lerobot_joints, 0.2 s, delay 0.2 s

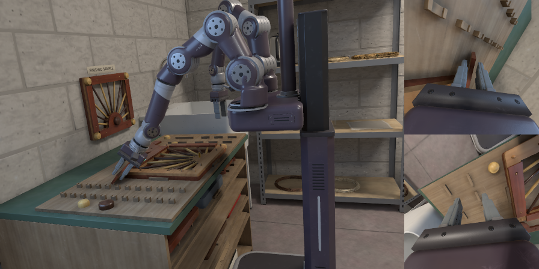R joints 32 5 40 117 -1 19 -14, 286 -329 156, -1 0 -100, 29 96 0, 47. L joints -3 24 86 43 -143 16 66, 563 202 44, 65 14 -75, 73 16 66, 23. Torso joints 696. Base. Camera -120 1217 435, 31 -92 -22, -95 -29 -10
{"right_j1.pos": 31.8, "right_j2.pos": 4.5, "right_j3.pos": 40.0, "right_j4.pos": 117.3, "right_j5.pos": -0.6, "right_j6.pos": 18.6, "right_j7.pos": -14.4, "right_grip.pos": 50, "left_j1.pos": -2.7, "left_j2.pos": 24.3, "left_j3.pos": 85.7, "left_j4.pos": 42.6, "left_j5.pos": -143.3, "left_j6.pos": 16.3, "left_j7.pos": 65.9, "left_grip.pos": 24, "t1.pos": 695.5, "forward.pos": 0.0, "left.pos": 0.0, "turn_left.pos": 0.0}

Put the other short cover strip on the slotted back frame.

{"right_j1.pos": 31.8, "right_j2.pos": 4.5, "right_j3.pos": 40.0, "right_j4.pos": 117.3, "right_j5.pos": -0.6, "right_j6.pos": 18.6, "right_j7.pos": -14.4, "right_grip.pos": 50, "left_j1.pos": -2.8, "left_j2.pos": 24.1, "left_j3.pos": 85.8, "left_j4.pos": 42.7, "left_j5.pos": -143.2, "left_j6.pos": 16.3, "left_j7.pos": 65.8, "left_grip.pos": 0, "t1.pos": 695.5, "forward.pos": -0.1, "left.pos": 0.0, "turn_left.pos": 0.0}
